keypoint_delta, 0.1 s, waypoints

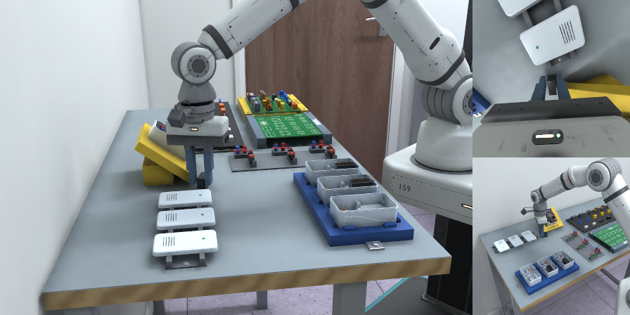R -81 351 856, 0 100 0, -98 0 22, 21. Camera 1200, -1 34 94, 100 3 0

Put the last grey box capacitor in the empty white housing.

R500500500490500503511500498
